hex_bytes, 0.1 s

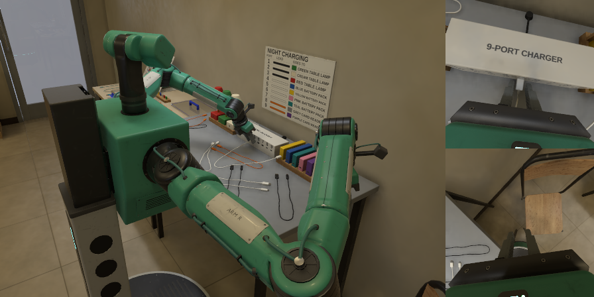R 324 507 690, 25 97 0, -2 0 -100, 25. L 143 675 1435, 42 87 26, 54 -1 -84, 25. Base. Camera 723, 0 45 89, 100 -1 0

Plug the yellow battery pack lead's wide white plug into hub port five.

800800800800800800C5C7F97FB80380B806807BAB800800800
